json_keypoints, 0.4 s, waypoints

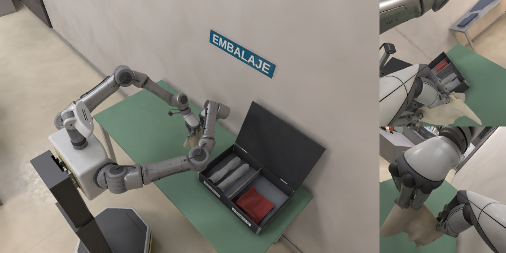R 751 -157 307, 3 2 -100, 0 100 2, 0, tips 16 38 135, 25 54 136, 5 55 136, -11 51 132. L 647 -157 307, 8 -1 -100, 0 100 -1, 0, tips 17 -41 135, 26 -52 135, 7 -54 137, -11 -52 132. Base. Camera -144 -922 1603, 47 47 -75, 72 -69 2
{"right": {"points": [746.8, -159.2, 426.6, 750.8, -167.3, 306.6, 750.9, -147.2, 306.9], "thumb": [16.4, 38.3, 135.0], "index": [25.5, 53.7, 135.6], "middle": [5.5, 55.5, 136.4], "ring": [-11.3, 51.4, 131.8]}, "left": {"points": [637.6, -155.7, 427.1, 646.7, -147.2, 307.3, 646.7, -167.2, 307.6], "thumb": [16.8, -40.8, 135.5], "index": [25.8, -52.4, 135.1], "middle": [7.2, -54.0, 137.0], "ring": [-11.1, -51.7, 131.8]}, "base": [0.0, 0.0, 0.000]}

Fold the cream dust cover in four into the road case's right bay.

{"right": {"points": [746.7, -160.2, 426.5, 750.8, -168.2, 306.5, 750.9, -148.2, 306.8], "thumb": [20.3, 70.6, 121.9], "index": [20.3, 36.0, 127.4], "middle": [5.4, 44.6, 131.0], "ring": [-11.3, 51.2, 131.7]}, "left": {"points": [637.6, -156.8, 427.0, 646.7, -148.2, 307.3, 646.7, -168.2, 307.5], "thumb": [20.8, -73.8, 120.5], "index": [20.8, -37.1, 128.6], "middle": [5.7, -42.9, 130.9], "ring": [-11.0, -52.0, 131.6]}, "base": [0.0, -111.8, 0.000]}
